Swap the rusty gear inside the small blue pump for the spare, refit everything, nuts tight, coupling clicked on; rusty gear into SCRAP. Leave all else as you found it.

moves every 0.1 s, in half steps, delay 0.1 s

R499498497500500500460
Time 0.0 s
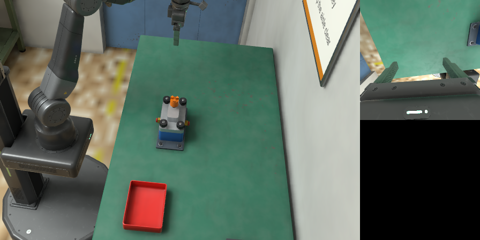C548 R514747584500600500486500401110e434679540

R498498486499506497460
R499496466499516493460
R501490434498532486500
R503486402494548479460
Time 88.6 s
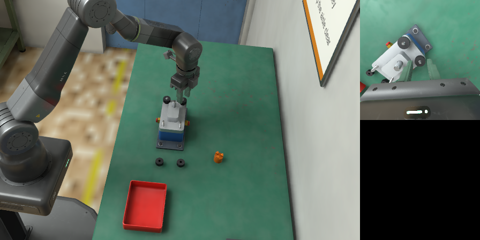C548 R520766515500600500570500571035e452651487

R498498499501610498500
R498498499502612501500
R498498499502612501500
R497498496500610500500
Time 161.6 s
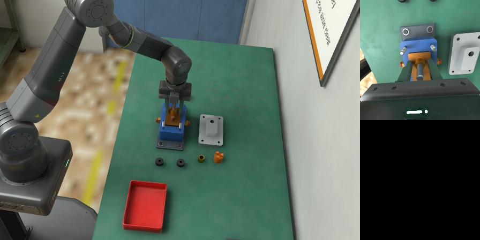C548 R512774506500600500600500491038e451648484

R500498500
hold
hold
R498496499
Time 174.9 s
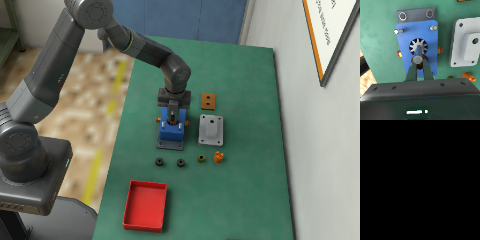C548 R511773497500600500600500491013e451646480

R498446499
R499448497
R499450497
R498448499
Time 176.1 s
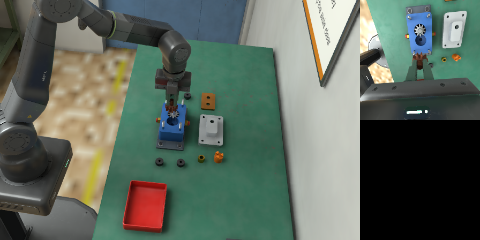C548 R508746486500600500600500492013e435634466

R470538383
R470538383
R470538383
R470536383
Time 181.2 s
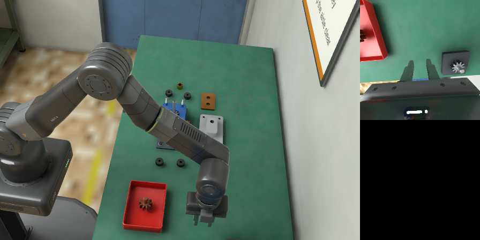C548 R536771392500600500600500492030e469657425

R596502449
R584502454
R561500470
R537500483
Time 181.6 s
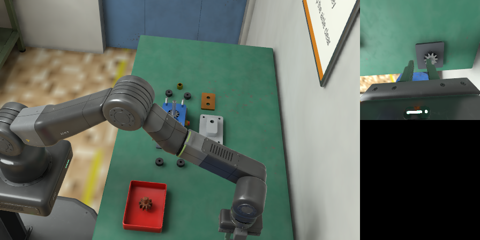C548 R558772381500600501600500492030e482675419

R517498493
hold
hold
hold
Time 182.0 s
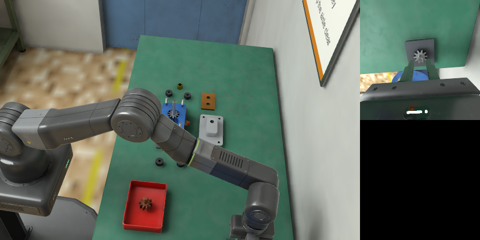C548 R563772378500600500600500492030e485681418

R499518502
R502538501
R502542501
R499530502
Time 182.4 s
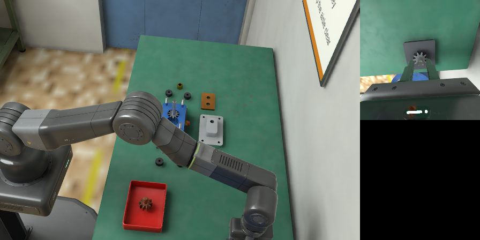C548 R563778378500600500600500492030e486683417

R496516503
hold
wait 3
R497498501500500500470
hold
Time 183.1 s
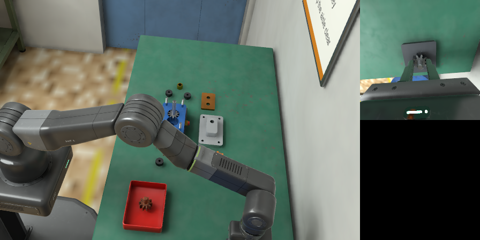C548 R563781379500600500600500492030e487685417

hold
hold
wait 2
R497494501
R497476501
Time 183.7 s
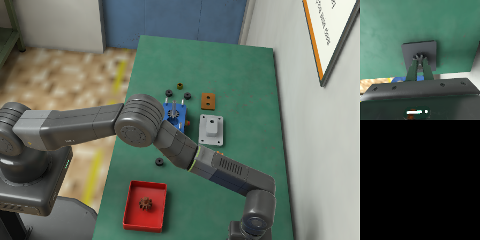C548 R563781378500600500600500492013e487685417

R498452504
R491440518
R482438538
R469450569
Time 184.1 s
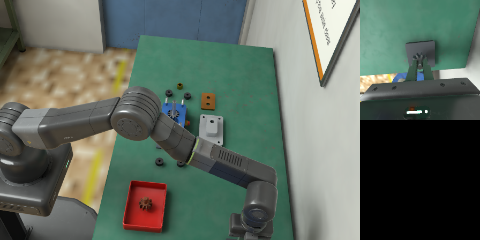C548 R562771381500600500600500491013e485680418

R455464596
R448472611
R448472612
R449472613
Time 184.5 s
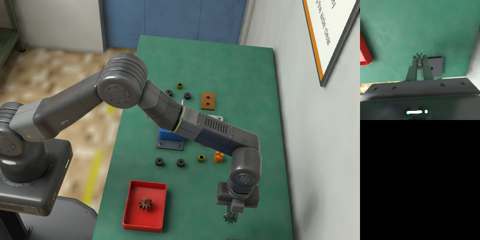C548 R553764402501600500600499492013e477664429

R449472613
R448472612
R448472612500502500500
R448472611
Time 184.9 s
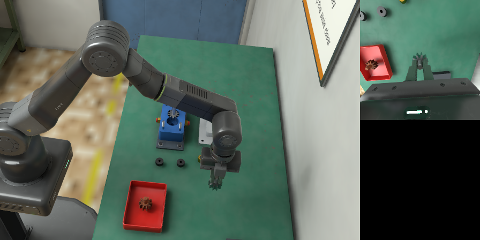C548 R542758427500600500600500491013e466651442

R448472611
R448472611
R448472612
R448472612
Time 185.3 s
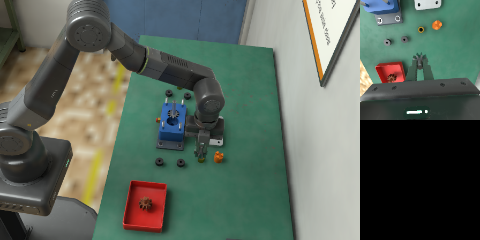C548 R531753451501600500600499491013e455643454

R448472611
R448472611
R449472609
R453472606502500501500
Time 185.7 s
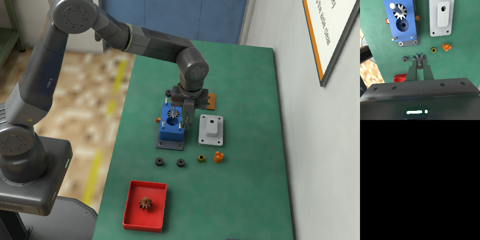C548 R521747476500600499600499491013e445638463

R455478596
R465488572
R475506548
R485540526
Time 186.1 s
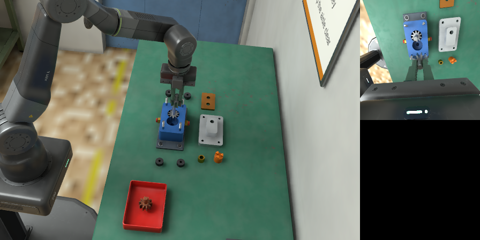C548 R512744495500600500600500491013e438636470

R494572513
R498592504
R498594499
R499572497
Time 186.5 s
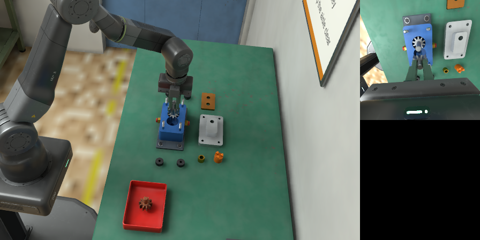C548 R511761498500600500600500491013e443640475

R497542496
R497516496
R496502498
hold
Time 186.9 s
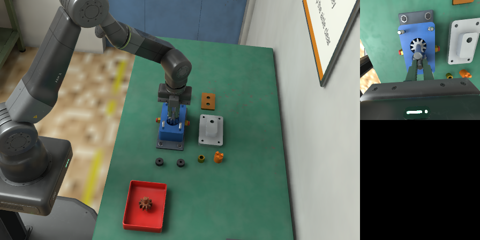C548 R511769498500600500600500491013e449645478

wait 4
R497496496
hold
hold
hold
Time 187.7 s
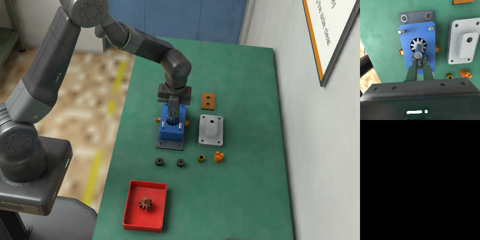C548 R511769498500600500600500491013e449645478

R499498497
R497502496
R497506496
R496508498
R496506498
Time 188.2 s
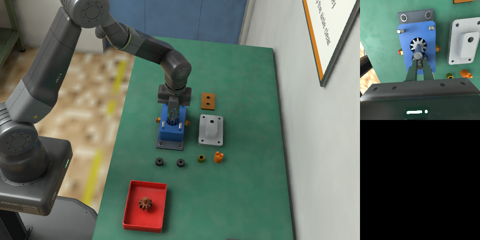C548 R511771497500600500600500491013e449645479

R496506498
R499508497
R499508497
R498506499
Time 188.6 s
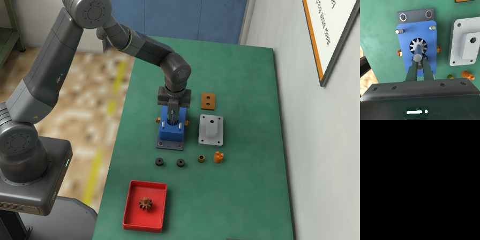C548 R511773497500600500600500491013e450646479

R498508499
R496508498
R496508498
R499506497
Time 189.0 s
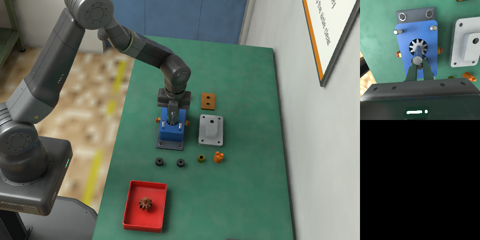C548 R511775497500600500600500491013e451647480

R499502497
hold
hold
R498498499
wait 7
R498498499500500500540
R498498499500500500540
R498498499500500500540
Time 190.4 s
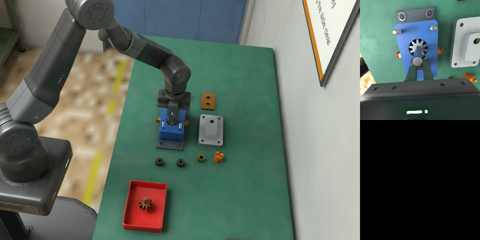C548 R511776497500600500600500491013e452648480

R496498498500500500540
R497498496500500500525
hold
hold
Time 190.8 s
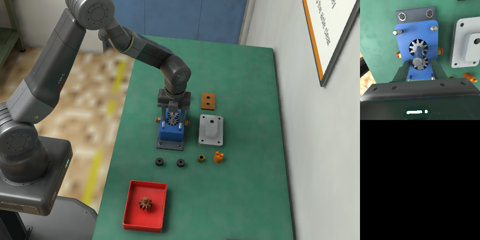C548 R511776497500600500600500491061e452648480

hold
R498494499
R498478499501500498500
R496456498
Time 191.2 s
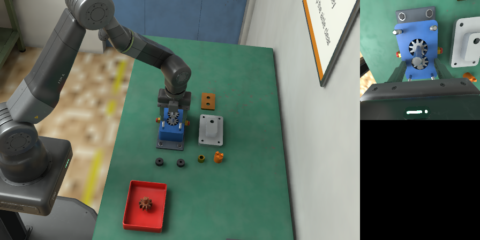C548 R511775497500600500600500491068e452648480

R496430498
R503418504
R519434520
R537460543
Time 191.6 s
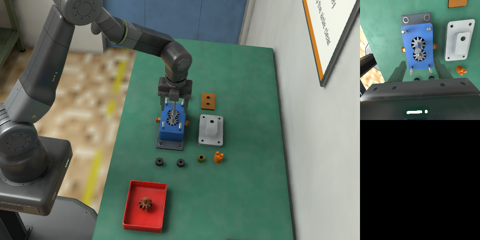C548 R512760498501600500600499491068e445642476

R559486566
R573504582
R576528586
R572546582
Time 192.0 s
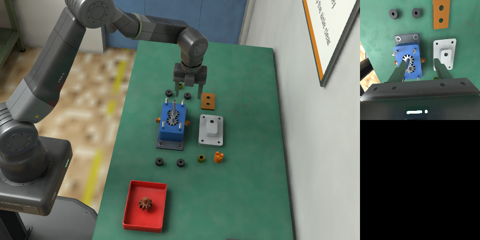C548 R526759514500600500600500491068e451648483

R566562574
R562570570
R553570564501498498500
R547562554
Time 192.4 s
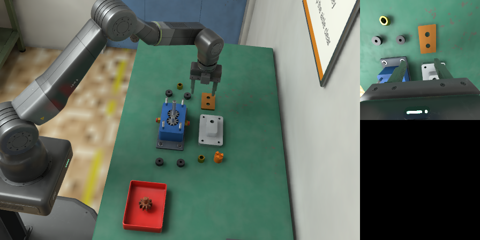C548 R541772530500600499600500491068e464668495

R533544536
R519524520
R507508508
hold
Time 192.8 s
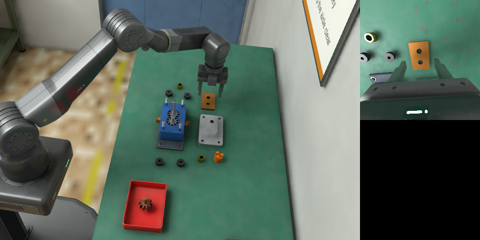C548 R547781537500600500600500491068e471682502

hold
R496500498
R496510498
R496520498
